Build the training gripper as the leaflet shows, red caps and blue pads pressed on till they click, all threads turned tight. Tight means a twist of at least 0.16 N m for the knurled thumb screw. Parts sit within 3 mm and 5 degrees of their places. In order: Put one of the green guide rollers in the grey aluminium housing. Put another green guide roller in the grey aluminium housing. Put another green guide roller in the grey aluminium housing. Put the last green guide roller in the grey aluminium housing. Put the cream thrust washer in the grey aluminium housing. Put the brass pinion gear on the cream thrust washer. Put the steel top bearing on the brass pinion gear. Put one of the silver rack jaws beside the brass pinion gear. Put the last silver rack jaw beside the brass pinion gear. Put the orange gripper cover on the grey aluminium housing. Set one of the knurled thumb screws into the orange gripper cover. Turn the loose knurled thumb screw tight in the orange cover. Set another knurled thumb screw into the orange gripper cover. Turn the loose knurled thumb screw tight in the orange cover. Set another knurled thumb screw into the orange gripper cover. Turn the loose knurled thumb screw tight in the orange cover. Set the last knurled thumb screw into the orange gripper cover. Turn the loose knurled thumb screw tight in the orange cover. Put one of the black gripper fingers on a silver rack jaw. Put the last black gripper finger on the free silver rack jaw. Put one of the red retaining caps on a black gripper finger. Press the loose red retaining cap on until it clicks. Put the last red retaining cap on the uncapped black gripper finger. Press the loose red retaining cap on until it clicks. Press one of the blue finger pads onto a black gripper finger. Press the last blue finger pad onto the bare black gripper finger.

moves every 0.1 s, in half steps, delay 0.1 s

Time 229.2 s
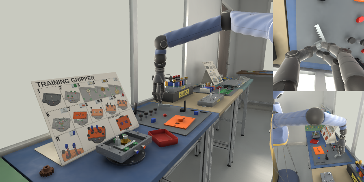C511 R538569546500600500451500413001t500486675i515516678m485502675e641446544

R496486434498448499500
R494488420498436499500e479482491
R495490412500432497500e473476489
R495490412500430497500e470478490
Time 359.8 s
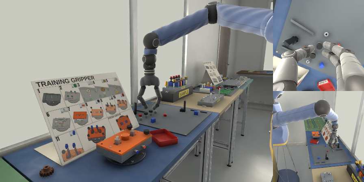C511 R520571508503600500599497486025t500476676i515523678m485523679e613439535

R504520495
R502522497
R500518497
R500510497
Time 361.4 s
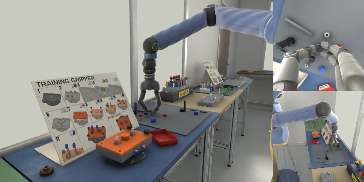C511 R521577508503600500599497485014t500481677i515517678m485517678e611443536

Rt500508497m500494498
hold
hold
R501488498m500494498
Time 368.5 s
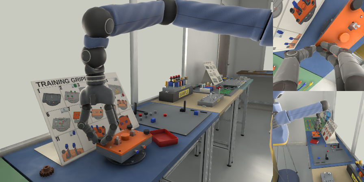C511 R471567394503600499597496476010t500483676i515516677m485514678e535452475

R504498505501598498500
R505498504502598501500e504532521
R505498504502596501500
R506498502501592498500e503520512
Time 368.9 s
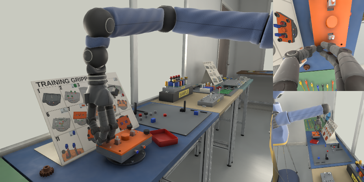C511 R471567394502600497556497417010t500483676i515516678m485515678e536459479

R504498501501590498500e505494506
R506498499500590500500e505494506
R506498499500592500500
R506498499500594500500e503514510
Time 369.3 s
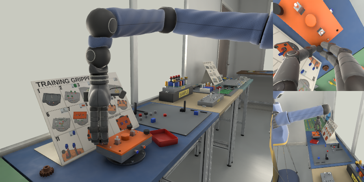C511 R472567395500600497492497400010t500483676i515516678m485515678e537460481

R506498499500590500500e503488500
R504498498500588500500
R504498495500586500500e499514504
R502498497500586500500e499508502
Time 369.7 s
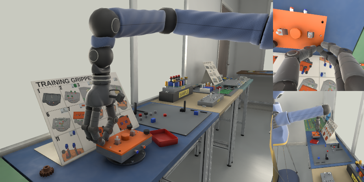C511 R472567395498600498431497427010t500483676i515517678m485515678e537460482

R502498497500586500500e497486490
R502498494500592500500e498490493
R501498496500588500500
R500498497500556500500
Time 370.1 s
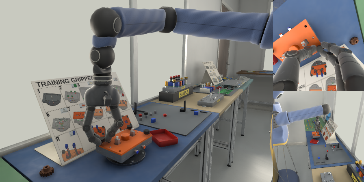C511 R473567394497600500401497484010t500483676i515517678m485515678e536460481

R500498497500520500500
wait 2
Rt500507497i500494498m500495498
Rt500499500i500499500m500499500
Rt500498500i500502500m500502500
Rt500498500i500503500m500503500
R501498498t500497500i500504500m500504500
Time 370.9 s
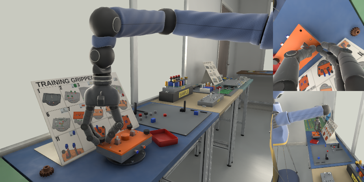C511 R473567394497600500400497493014t500480677i515518678m485516678e536460480

Rt500495500i500506500m500507500
Ri500506500
Ri500503500
hold
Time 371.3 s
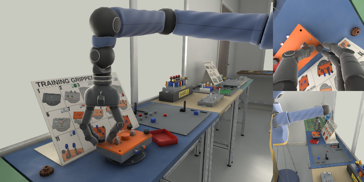C511 R473567394497600500400497493025t500476677i515524678m485523678e536460480

Ri500499500
R501496498500480500500
R500494500500442500500
R500492500500414500500e506474499
R500494500500406500500e507468498
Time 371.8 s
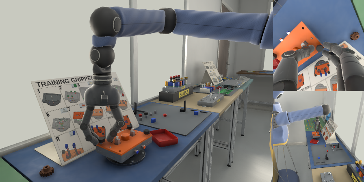C511 R473566394497600499406497465025t500476677i515523678m485523678e537457481

R498494499500406500500
R498496499500406500500
R498496499500406500500
R498498499500406500500e501470488
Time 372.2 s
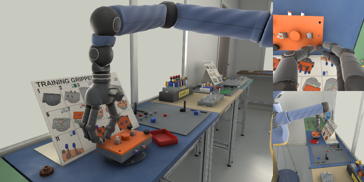C511 R472565395499600497452497413025t500476677i515523678m485523678e538451479

R498498499500406500500
R497496498502404501500
R497498498500404500500e498466476
R497498498500404500500
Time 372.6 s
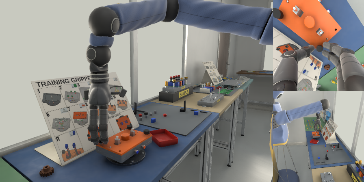C511 R472565395501600497521497402025t500476677i515523678m485523678e538443475

R498498496500402500500
R499496494500402500500
R501496496500402500500e500460467
R500496497502400501500
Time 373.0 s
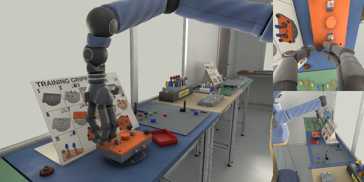C511 R471565394504600498581496442025t500476677i515523678m485523678e538435468

R499498494500398500500
R499498494500398500500e502458461
R501498496500396500500
R504496495500396500500
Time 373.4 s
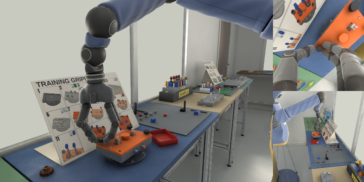C511 R471565394504600501599496514025t500476677i515523678m485523678e538425459

R504496495500398500500e505458461
R504496495499396502500
R502498497499396502500
R504498498500398500500e510462457
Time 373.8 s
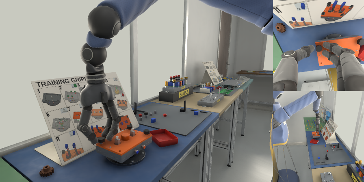C511 R471565393502600503560496580025t500476677i515523678m485523678e540415450

R504496498500398500500
R505496496500396500500
R504498498500398500500
R504502501500396500500e510468457
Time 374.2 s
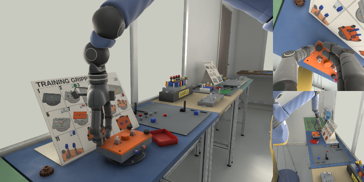C511 R472565393500600504486496599025t500475677i515523678m485523678e542407440

R506502499500398500500
R503500500500416500500t500505500i500496500m500496500
R501500498498456499500
R503500500t500505500i500496500m500496500
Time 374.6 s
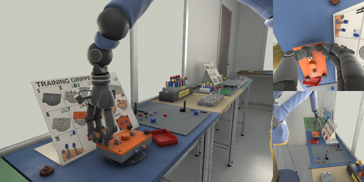C511 R472566393498600503428496570022t500477677i515522678m485522678e544402433

R503498500499500502500t500505500i500496500m500496500
Rt500505500i500496500m500496500
R501498498t500499500i500496500m500496500
Rt500499499i500501500m500496500
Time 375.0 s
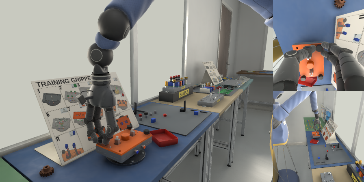C511 R472566393497600503428496569014t500482677i515518678m485517678e544401434

Rt500504499i500498500m500499500
Rt500511496i500495498m500496498
Rt500514495i500491497m500494497
R501498498500520500500
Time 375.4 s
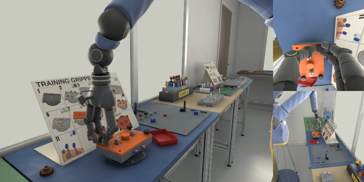C511 R472566393498600503428496569012t500482676i515517678m485515677e544402434

R500498497500562500500t500513495i500490496m500493497
R497496498500594500500t500513495m500492497
R496496499500606500500t500515494i500489496m500491497e484538541
R496496499500608500500
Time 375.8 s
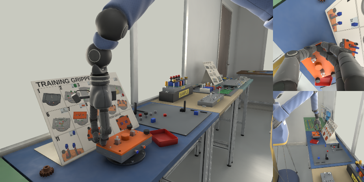C511 R472566393500600503479497598010t500483676i515517678m485515677e542407441

R497496500500608500500m500492497
R497496500500606500500
R498496503502608501500e486544537
R498496503503606500500
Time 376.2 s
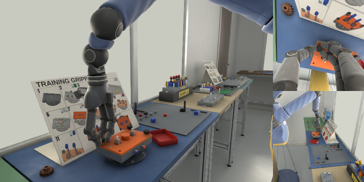C511 R471566393502600503557497582010t500483676i515516678m485514677e539417451

R498498503500606500500
R499498504500606500500e493548545
R501496506500604500500
R502496504501600498500
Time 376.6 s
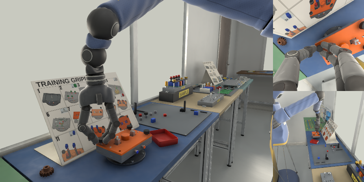C511 R471566393503600500598497518010t500483676i515517678m485515677e538426461

R502498504501600498500
R505498504500600500500e496544538
R505496504502602501500
R505496504500602500500
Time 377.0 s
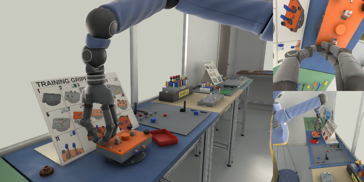C511 R471566394503600498583497444010t500483676i515517678m485515677e537436469

R506498502500598500500e500544530
R506496502500596500500
R506496499501596498500
R506496499501598498500e500538523
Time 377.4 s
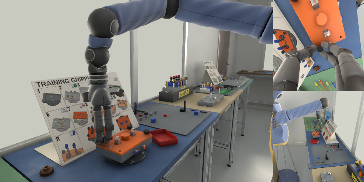C511 R471566395501600497524497403010t500484676i515517678m485515677e538445476

R507496498500596500500
R505498496500596500500e499534517
R505496496500598500500
R504496495500596500500
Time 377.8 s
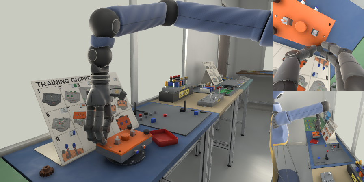C511 R472566395498600497453497412010t500484676i515517678m485515677e538452480

R504498495500596500500t500513494i500487495e497530508
R504498495500598500500
R502496494500596500500
R501496496500592500500e494522498
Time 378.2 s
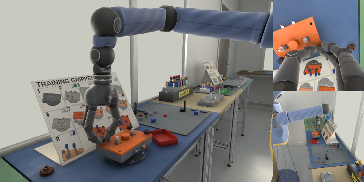C511 R473566394497600499406496465010t500484676i515517678m485515677e537459481

R501498496500586500500e493510492
R500496497501562498500e496496492
R500496497500528500500
hold
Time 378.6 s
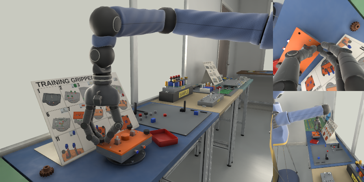C511 R473566394497600500401497510010t500484676i515517678m485515677e536459480

hold
Rt500510496i500492497m500494498
Rt500503499i500497499m500498499
Rt500499500i500501500m500501500
Rt500498500i500502500m500503500
Rt500497500i500504500m500504500
Rt500496500i500504500m500505500
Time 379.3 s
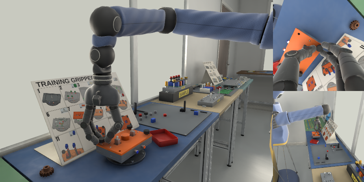C511 R473566394497600500401497510014t500481677i515519678m485516677e536459480

Rt500494500i500505500m500505501
Rt500496500i500503500
Ri500501500
Rm500502500
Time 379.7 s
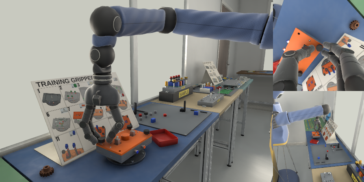C511 R473566394496600500401496510025t500476677i515523678m485521678e536459480

R501498498501490498500
R501496498501456498500
R500494500500420500500e506478502
R499492502500404500500
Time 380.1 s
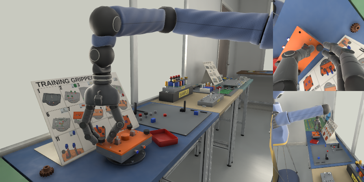C511 R473566394497600500401497488025t500476677i515523678m485523678e537456480

R500494500500402500500e507468498
R500496500500402500500
R498496499500404500500
R498498499500402500500
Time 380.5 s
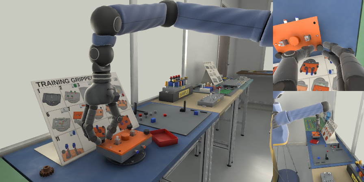C511 R472565395498600498435497424025t500476677i515523678m485523678e538450479

R498498499500404500500e503468487
R496498499500404500500
R497498498500404500500
R498498499500402500500e500468480
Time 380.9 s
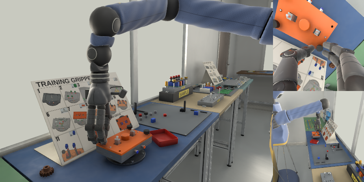C511 R472565395501600497502497400025t500476677i515523678m485523678e538443475

R498498499500404500500
R498496496500402500500e499464472
R499498494500400500500
R499496494500400500500e499458462
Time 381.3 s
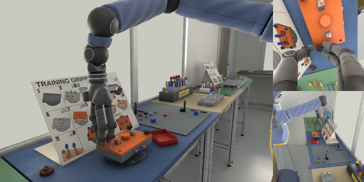C511 R471565395503600498568496427025t500476677i515523678m485523678e538434469

R499498494500398500500
R499498494499398502500
R502498494499400502500e503458460
R502496497500398500500
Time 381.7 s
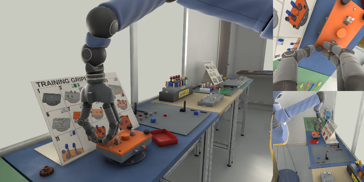C511 R471565394504600500600496494025t500476677i515523678m485523678e538424460

R502496494500396500500
R502498494500394500500
R502498497500392500500e507458452
R502498497499394502500
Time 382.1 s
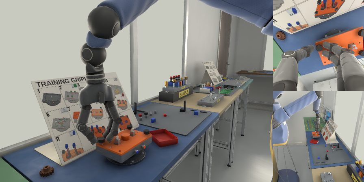C511 R471565393504600503575495566025t500476677i515523678m485523678e540415449

R504496498499394502500
R505498496500394500500e511462453
R504498498500394500500
R504500498500394500500
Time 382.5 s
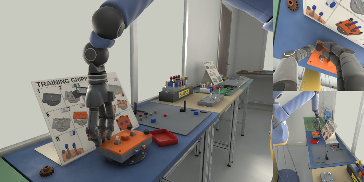C511 R472565393501600504504496600025t500476677i515523678m485523678e542406438

R506500499500400500500
R504502501499408502500e503492492
R502502501499420502500t500505500i500495500m500495500e501500506
R503502502500454500500
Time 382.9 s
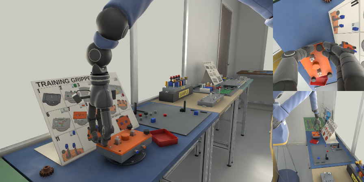C511 R472566393498600503436496577025t500476677i515523678m485523678e544402434

R503498500500486500500t500505500i500495500m500495500
Rt500505500i500495500m500495500
Rt500501500i500495500m500495500
Ri500495500m500495500
